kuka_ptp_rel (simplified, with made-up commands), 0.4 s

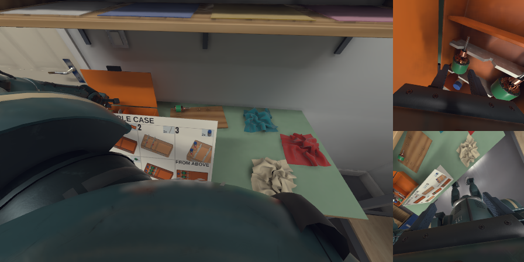R joints 159 4 -106 71 -22 106 -113, 287 24 602, 0 0 -100, 0 -100 0, 110. L joints 70 98 -111 71 76 -29 -65, 265 786 71, 24 47 -85, -78 -43 -45, 46. Torso joints 468. Base. Head 35 50. Camera 92 44 572, 53 37 -77, 58 -82 0

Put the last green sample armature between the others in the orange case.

R: PTP_REL {A1 -0.13, A2 0.19, A3 -0.08, A4 0.86, A5 -0.08, A6 -0.69, A7 0.15}
L: PTP_REL {A1 5.22, A2 2.92, A3 -0.90, A4 3.23, A5 -2.88, A6 -3.64, A7 -0.21}
SET_torso({t1 3.7})
